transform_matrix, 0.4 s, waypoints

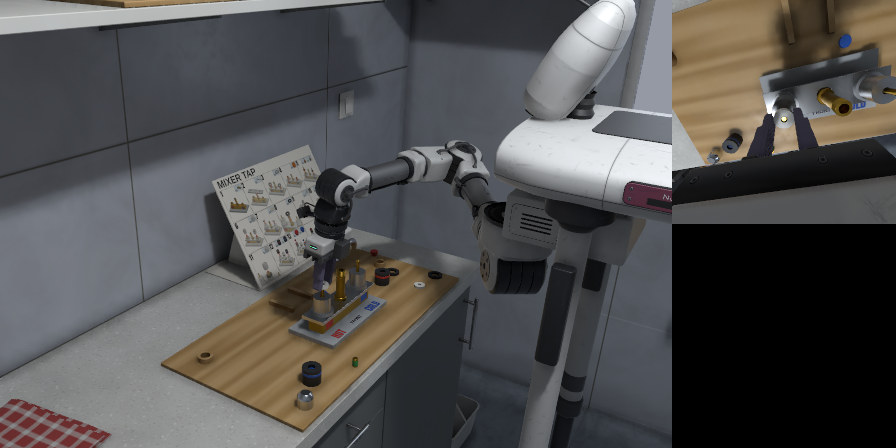R 621 80 139, 12 0 -99, 1 -100 0, 27. Base. Camera -73 1123 801, 50 -78 -39, -84 -55 3
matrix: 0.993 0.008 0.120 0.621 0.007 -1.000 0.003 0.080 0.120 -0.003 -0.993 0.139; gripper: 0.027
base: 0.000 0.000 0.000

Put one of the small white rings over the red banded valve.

matrix: 1.000 0.008 -0.002 0.621 0.008 -1.000 -0.005 0.080 -0.002 0.005 -1.000 0.138; gripper: 0.000
